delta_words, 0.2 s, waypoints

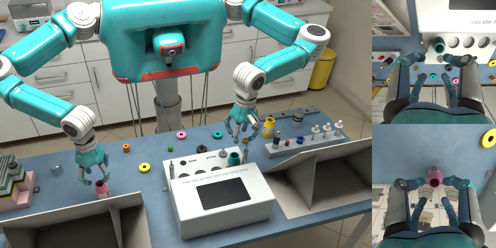R -293 709 590, 0 100 0, 86 0 -51, 50, tips 0 -32 123, 31 0 123, 0 31 123, -31 0 123. L 163 645 697, -1 100 0, -51 -1 -86, 50, tips 0 31 123, 31 0 123, 0 -32 123, -31 0 123. Base. Camera 838, -1 65 76, 100 2 0

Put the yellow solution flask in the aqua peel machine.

R away 1 tipaway 0 open 1t500500500i500500499m500500499r500500499 L right 56 down 15 away 68 tipaway 0 open 1t500500500i500500500m500500500r499500500 B501500501
